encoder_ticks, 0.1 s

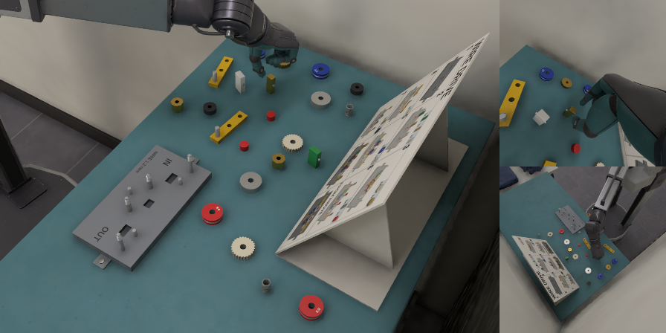R joints -37 84 194 31 -61 -57, 582 514 78, -1 0 -100, 10 99 0, 11, tips 15 27 122, 15 68 122, 6 37 87, -8 31 78, -18 32 70. Torso joints 703. Base. Camera 1157 -218 890, -41 48 -77, 75 66 1
1631,3000,194,2398,1358,1399,11,15,27,122,15,68,122,6,37,87,-8,31,78,-18,32,70,703,0,0,2048

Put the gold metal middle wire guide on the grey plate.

1628,3000,192,2391,1367,1415,11,15,27,122,14,68,123,7,36,87,-8,31,77,-17,32,71,703,0,0,2048
